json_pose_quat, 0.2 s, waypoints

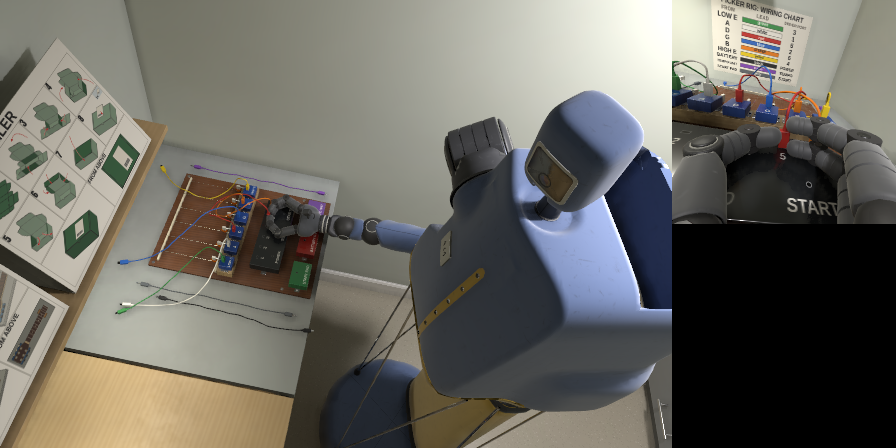R 508 -529 60, 96 -26 -12, -24 -96 14, 5, tips 0 -15 158, 15 12 160, -15 14 160. Base. Camera 511 478 1557, -13 -54 -83, -99 5 12
{"arm": {"position": [0.508, -0.529, 0.060], "rotation": [0.134, 0.746, -0.043, 0.651], "gripper": 0.005, "thumb": [0.000, -0.015, 0.158], "index": [0.015, 0.012, 0.160], "middle": [-0.015, 0.014, 0.160]}, "base": [0.000, 0.000, 0.000]}

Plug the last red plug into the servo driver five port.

{"arm": {"position": [0.508, -0.528, 0.060], "rotation": [0.133, 0.745, -0.043, 0.652], "gripper": 0.012, "thumb": [0.000, -0.019, 0.158], "index": [0.015, 0.016, 0.160], "middle": [-0.015, 0.018, 0.160]}}
